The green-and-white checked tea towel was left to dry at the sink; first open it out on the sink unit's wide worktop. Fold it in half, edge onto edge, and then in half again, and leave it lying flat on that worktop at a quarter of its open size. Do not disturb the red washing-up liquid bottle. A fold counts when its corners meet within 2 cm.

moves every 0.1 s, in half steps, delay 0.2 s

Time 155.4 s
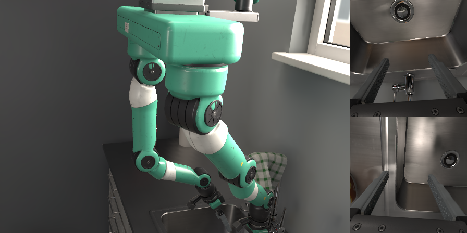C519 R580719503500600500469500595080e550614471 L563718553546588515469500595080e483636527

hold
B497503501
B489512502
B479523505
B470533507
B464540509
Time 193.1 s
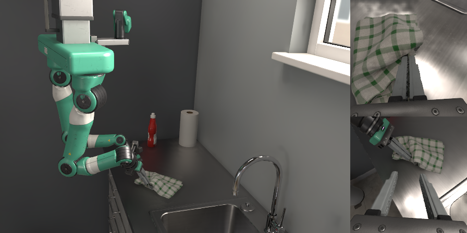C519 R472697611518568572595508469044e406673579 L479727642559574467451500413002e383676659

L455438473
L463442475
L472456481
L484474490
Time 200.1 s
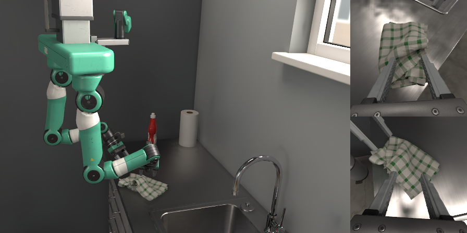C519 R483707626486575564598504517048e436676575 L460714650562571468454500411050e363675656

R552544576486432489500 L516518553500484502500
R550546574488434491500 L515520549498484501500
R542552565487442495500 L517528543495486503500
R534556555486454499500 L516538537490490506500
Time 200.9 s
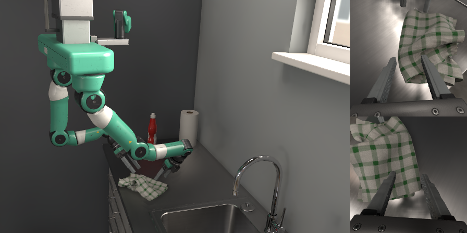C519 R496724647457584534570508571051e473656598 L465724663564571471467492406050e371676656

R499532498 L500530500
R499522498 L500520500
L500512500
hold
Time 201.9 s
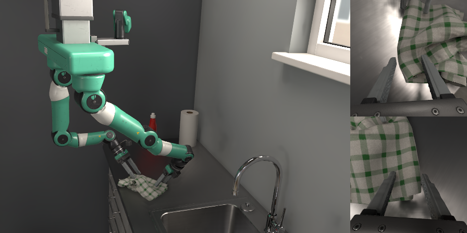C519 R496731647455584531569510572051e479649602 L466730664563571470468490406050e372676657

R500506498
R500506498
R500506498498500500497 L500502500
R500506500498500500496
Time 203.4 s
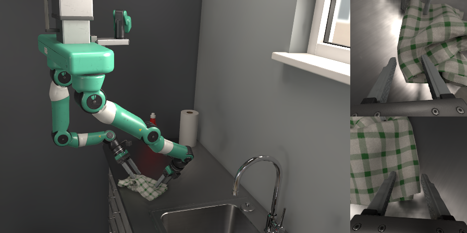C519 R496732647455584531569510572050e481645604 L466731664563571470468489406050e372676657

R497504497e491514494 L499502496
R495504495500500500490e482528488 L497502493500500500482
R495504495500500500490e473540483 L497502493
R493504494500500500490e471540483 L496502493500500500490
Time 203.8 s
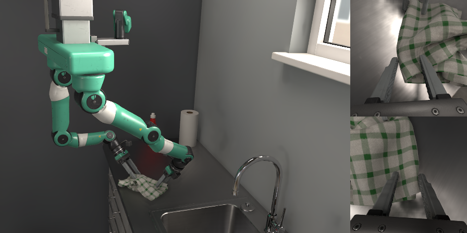C519 R495732647455584531569511572040e481645603 L466731663564571470468489406033e372676657

R492504492500500500490e475536484 L496502491
R492504492500500500490e478528487 L494504490500500500490
R492504492500500500490e482522490 L496504491
R491504494500500500490e484518490 L494504492501500502494
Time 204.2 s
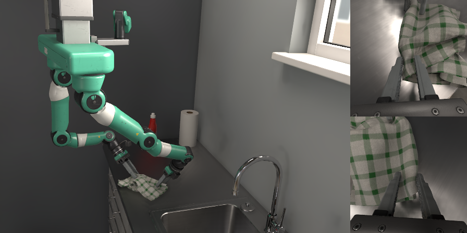C519 R495731646455584531569511572029e477651601 L465730662564571470468490406015e371676657

R491506494500500500490e485514492 L494504492
R491506494500500500490e487514493 L494504492500500502495
R490506491498500500493e487514493 L494504490500500502495
R489506493498500500494
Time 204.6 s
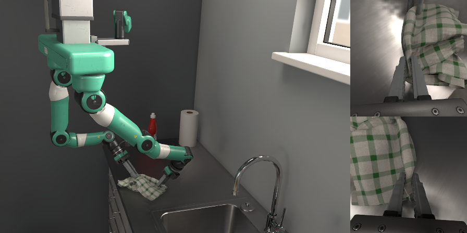C519 R494731645455584531569510572011e475653599 L465730661564571471468490406007e370676656

hold
R495504497 L497502495
R495502497 L497500497
hold
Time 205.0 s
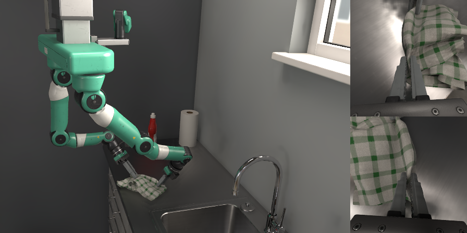C519 R494731645456584531569510572007e474655599 L465730661564571471468490406007e370676656

R495500497 L497498497
R496494499 L498492500
R496486499 L498484500
R498482500 L498482500
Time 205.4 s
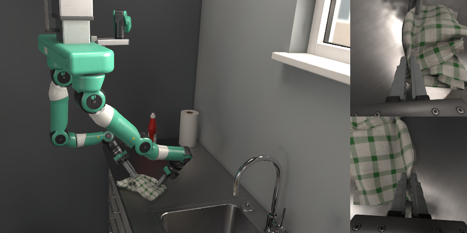C519 R494731645456584531569510572007e473655598 L465730660563571470468490406007e370676656

hold
hold
hold
hold
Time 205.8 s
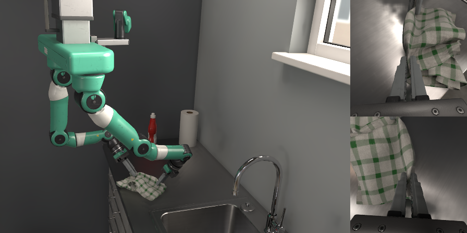C519 R493729645456584531569510572007e472657598 L464727660563572470468489406006e369676656

R503492497504502501500 L501492496500502498500
R506484493508504502500 L504484491499502496500
R513470489512508503500 L507468479498504491500
R519456482518512502500 L509456471498506489500
R526440477524518504500 L509442461497506487500
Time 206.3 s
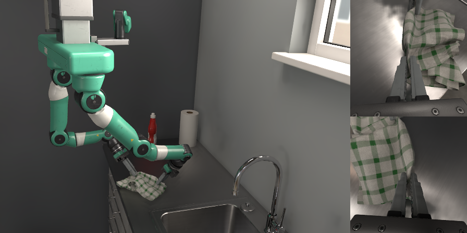C519 R494727644455583533570509571007e471658596 L465726660564571470467490406006e369676656

R529428472528520505500 L511432455497508485500
R532424470532522505500 L512426451496508483500
R536424469532522505500 L514426450496510483500
R536428468532524505500 L512430449496510483500
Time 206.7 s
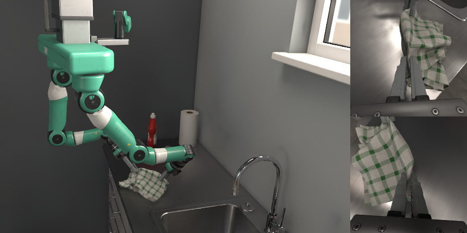C519 R498717640458577548576502564007e469662588 L467716653568565467463491408006e366676656

R538432468532526505500 L510436449494510482500
R541436467534528506500 L510440449494510482500
R543440467532528505500 L508446448494510482500
R542446469530528505500 L507452452495510485500
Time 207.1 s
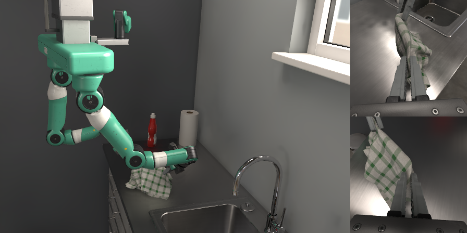C519 R503706635462565566584494554007e468664581 L469704645573557462458494410006e365675657

R541452473526526504500 L504460458495508486500
R536462478520522503500 L500470467496508491500
R530472485514518501500 L495480476497506493500
R523484491508512500500
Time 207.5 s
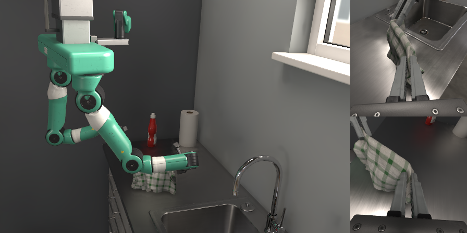C519 R508697630470551581591489540008e467665576 L472696637577548457453496412006e365675658

L489496493
hold
hold
hold
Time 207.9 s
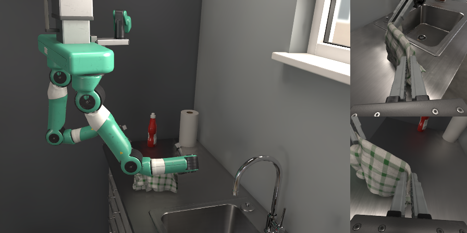C519 R509695629472548583592489538008e467665574 L473694635577546456452496412006e365676658

hold
hold
hold
hold
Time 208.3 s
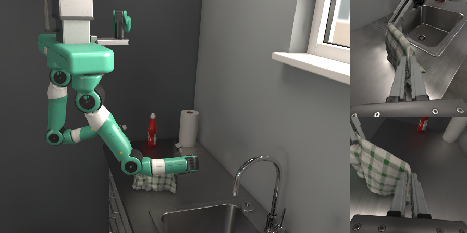C519 R509695629472548583592489538008e467665574 L473694635577545456452496412006e365675658

hold
hold
hold
hold
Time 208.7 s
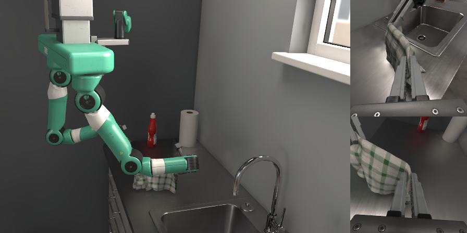C519 R509695629472548583592489538008e467665574 L473694635577545456452496412006e365675658

R517504506497508495500 L488512507501502504500
R519514515495510495500 L490520516503498507500
R524528530490512491500 L493534531504494511500
R529540544484514490500 L496546544505492514500
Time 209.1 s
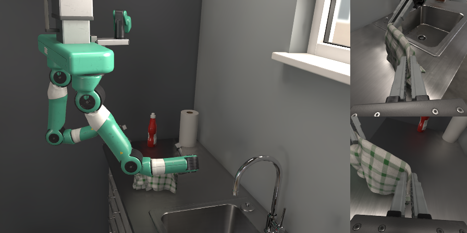C519 R509695630472548583592489538008e467665575 L473694635577546456452496412006e365676658

R532552555480516487500 L497558557508488516500
R535560562477518484500 L497566565510486519500
R536564566477520484500 L498572569509486521500
R538564566476520482500 L497574571509486521500
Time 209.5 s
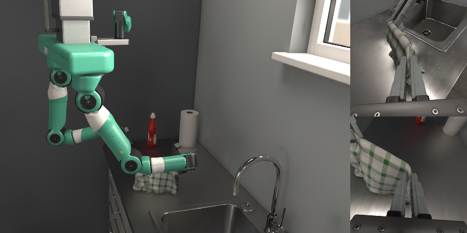C519 R510702637477556580593488535008e466666579 L474701642577551463458497409006e367676658

R538562566476520482500 L497574571509484521500
R538562566474520481500 L496572571509484521500
R540562567473520483500 L494572570509484523500
R540562567475520484500 L494572570509484523500
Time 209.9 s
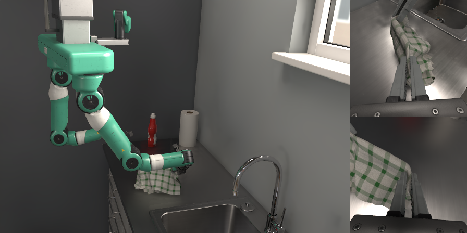C519 R513713648486568572594486531008e465665586 L477712654576559472467498406006e371676658

R542558565475520484500 L494572568509486523500
R541556561477520482510 L493570566507486522513
R539546552479518483500 L489560557508488520500
R525538541482514488529 L491544545507490516536
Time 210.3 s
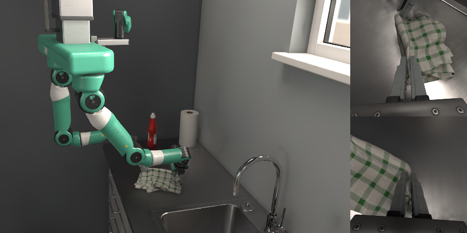C519 R516724659494578563595486527008e468661594 L479722665572567482476500403006e377676659

R508528527 L499528529
R505514515 L503516515503496507500
L503506507
R500500502 L500500502
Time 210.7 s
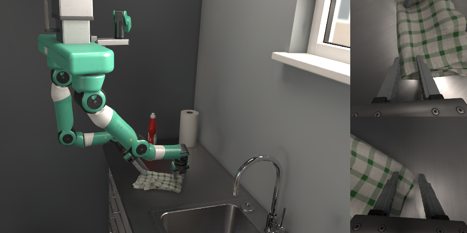C519 R520729665504583556596481521042e470657600 L477730672567573487481501402042e379676660

R496490499 L496488499498500500500
R491474496502500500500 L493472496499502496500
R486450490503498503500 L488450491497506493500
R478432480505498503500 L483432486496510493500
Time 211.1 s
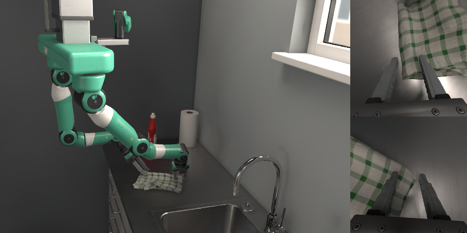C519 R520729665504583555596481521042e469658600 L477729672566574488481500402042e379676660

R467426465505498505500 L476428482497516493500
R454432450504500507500 L470434479497520495500
R444446433504500507500 L464450477500528500500
R436460421504502507500 L461464474501532504500
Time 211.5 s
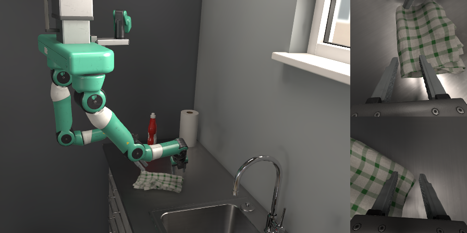C519 R516717661502582558596483521042e463664594 L473717669568571481474500403042e375676659

R432468412504504507500 L457472475503536505500
R429472409504504509500 L457476475505536505500
R429474409504504509500 L455478475504538507500
R429474409504502509500 L457480475504536507500
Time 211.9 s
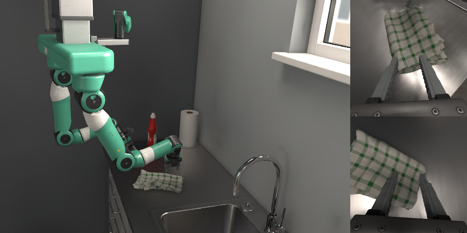C519 R507711649501580559597485519042e452671585 L468712666563572471459500409042e375676658

R432476414504502507500 L458480476504536507500
R438478422504502507500 L462482479505532505500
R451482439 L471486483503526503500
R465488457503502505500 L478490489501518502500
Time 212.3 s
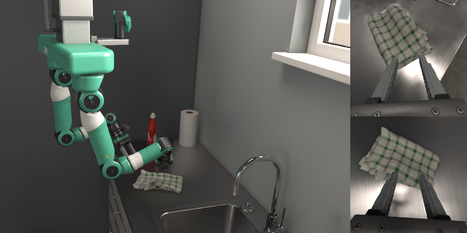C519 R495707634499579561598489516042e441675577 L460709662553575461441501419042e376676659

R479494475 L487494493501510502500
hold
hold
hold
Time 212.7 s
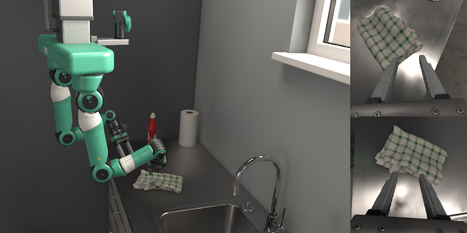C519 R490705627498578563598491515042e437676575 L457707660548577457433501426042e377676659

hold
L507506496501502502500
L517514490503504503497
L534528479506506508500
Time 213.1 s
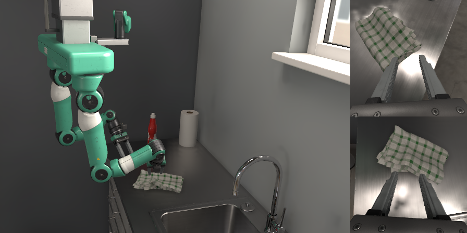C519 R489705627498578563598491515042e437676575 L457707660548577457433501426042e377676659

L546540470510508511500
L563550459513510513500
L571558453517512514495
L568560455517512514500
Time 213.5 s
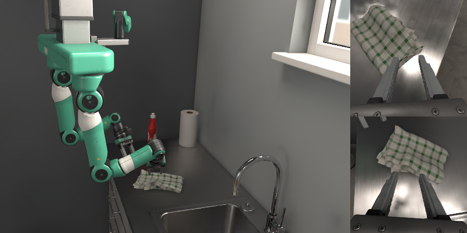C519 R489705627498578563598491515042e437676575 L464713655541581459429500429039e383676662

L561560459513512513500
L544556469510508511500
L529550480506506508500
L515542489
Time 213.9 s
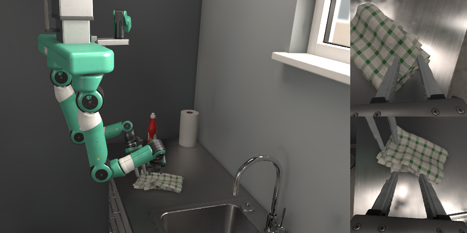C519 R490705627498578563598491515042e437676575 L474723648532588464425500434034e396674662

L507534496
L502526499
L500518500
hold
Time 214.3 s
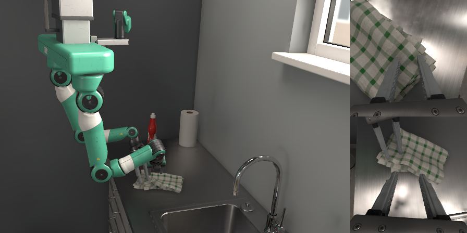C519 R489705627498578563598491515042e437676575 L476729647530589465424500435034e398673662

hold
hold
hold
hold
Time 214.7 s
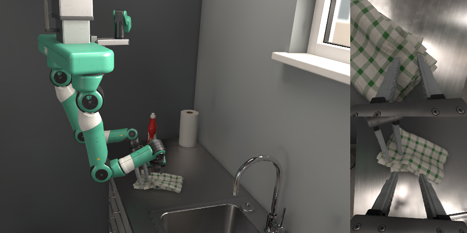C519 R490705627498578563598491515042e437676575 L476730647530589465424500435034e398673662

hold
L500502500
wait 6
L500502500500500500492
L500504500500500500490
L500504500500500500490
L500504500500500500490
hold
L498502500500500500492
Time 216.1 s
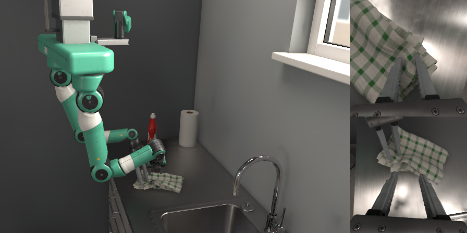C519 R490705627498578563598491515042e437676575 L476731647530589465424500435021e398673662

hold
hold
hold
L498504500502500500495
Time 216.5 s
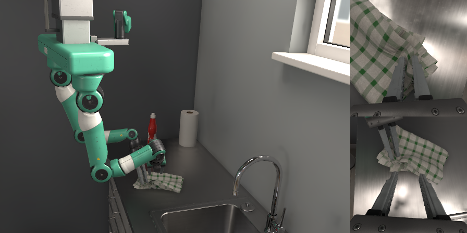C519 R490705627498578563598491515042e437676575 L476731647530588465424500435013e398673662

hold
L498504500500500500503
hold
L500502500500500502497
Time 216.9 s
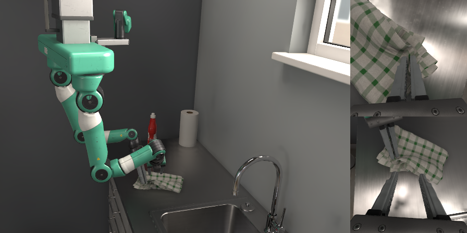C519 R490705627498578563598491515042e437676575 L476731647531589465424500435006e398673662

hold
hold
hold
L498504500500500500505
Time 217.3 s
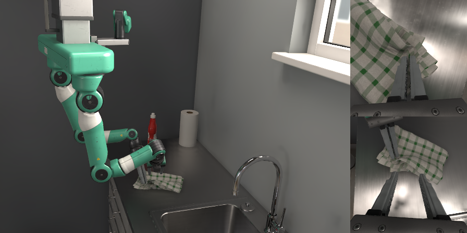C519 R490705627498578563598491515042e437676575 L476731647530589465424500435003e398673662

L498504500500500500495
hold
hold
hold
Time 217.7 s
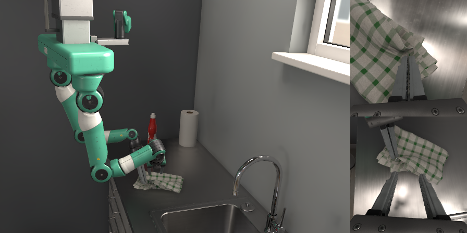C519 R490705627498578563598491515042e437676575 L476731647530589465424500435002e398673662

L500502500
hold
L498500500
hold
L498500500
L500498500
hold
L500496500
L500492500
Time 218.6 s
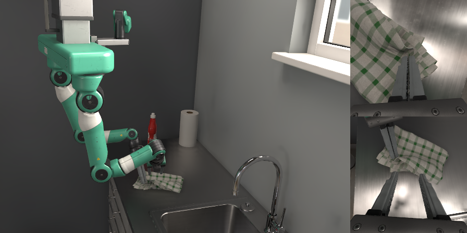C519 R490705627498578563598491515042e437676575 L476730647530589465424500435002e398673662

L500486500
L500486500
hold
hold
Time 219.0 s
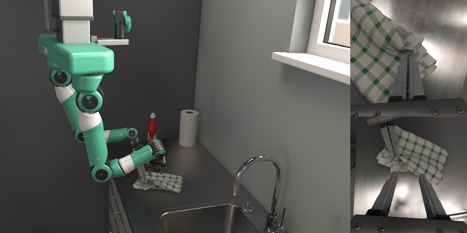C519 R489705627498578563598491515042e437676575 L476729647530589465424500435002e398673662

hold
hold
L500488500
L501472502500500498500
L507450516495496495500
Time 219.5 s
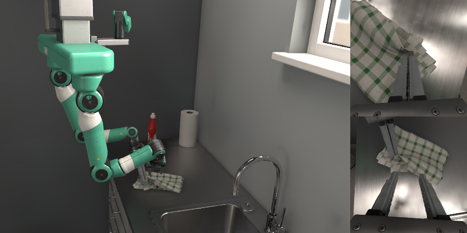C519 R489705627498578563598491515042e437676575 L476728647530589465424500435002e398673662

L513434534490494489500
L521424560484488482500
L526420580481484477500
L530422591478482472500
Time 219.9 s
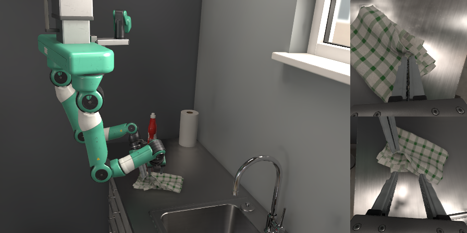C519 R489705627498578563598491515042e437676575 L477720650534586463426500433002e398673664

L531426594478482472500
L527442578481484477500
L519456558486488482500
L511476533
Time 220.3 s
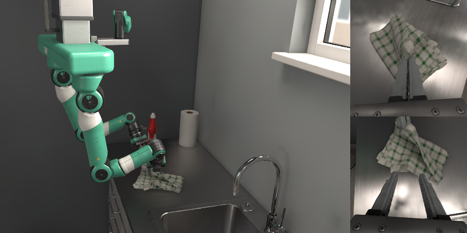C519 R489705627498578563598491515042e437676575 L482707665550575457433502426002e398673669

L507488516
hold
hold
hold
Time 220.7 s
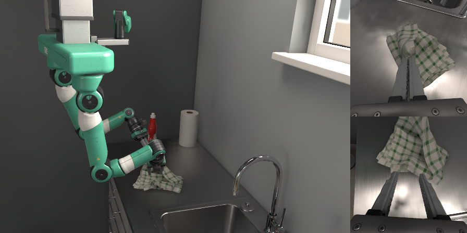C519 R489705627498578563598491515042e437676575 L484703671556570455436502424002e398672671

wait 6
R494506507498494501500
R488514518494488501497
R477528536490476500500
R467542554484466498497
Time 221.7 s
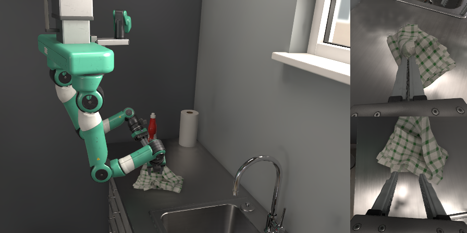C519 R489705627496578562598491517042e437676576 L484703671556570455436502423002e398672671

R455558569480456499500
R449566578475450500497
R447570578475450500500
R450568570478454499500
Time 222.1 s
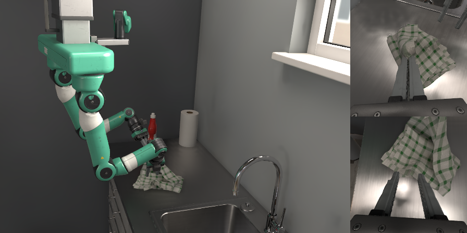C519 R482714638483585551592494540034e441675580 L484703671556570455436502423002e398672671

R460562554484462500500
R472556539488472499500
R484548523
R493538511
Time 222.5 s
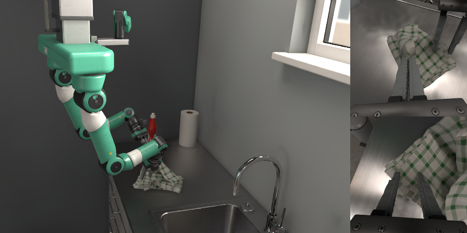C519 R476724647474589537581500559034e446672588 L484703671556570455436503423002e398672671

R497528503
R500518500
R500510500
hold
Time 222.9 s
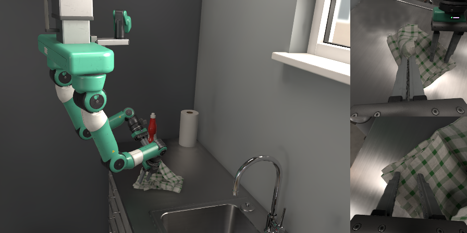C519 R474730650472590534578501563034e447672590 L484703671556570455436502423002e398672671

hold
hold
R505500503
R507500506
R509502506
